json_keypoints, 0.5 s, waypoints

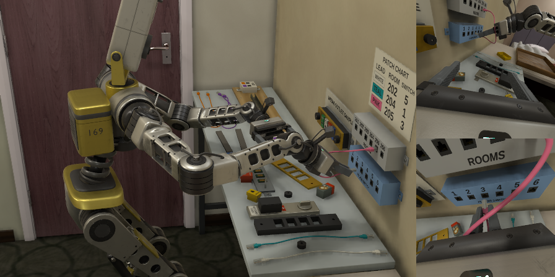R 563 -481 177, 85 -9 -51, -10 -100 0, 12. L 504 -220 157, 10 -98 -15, -100 -10 0, 110. Base. Camera -308 -1661 939, 32 85 -42, 93 -36 0
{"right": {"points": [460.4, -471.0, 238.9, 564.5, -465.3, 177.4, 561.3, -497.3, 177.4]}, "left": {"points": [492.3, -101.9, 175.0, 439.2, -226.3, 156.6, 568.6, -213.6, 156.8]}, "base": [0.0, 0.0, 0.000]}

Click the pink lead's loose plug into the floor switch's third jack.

{"right": {"points": [470.2, -471.7, 235.8, 573.7, -472.9, 174.3, 571.6, -492.8, 174.3]}, "left": {"points": [492.3, -102.0, 175.0, 439.2, -226.4, 156.6, 568.6, -213.8, 156.8]}, "base": [-0.1, 0.1, 0.000]}
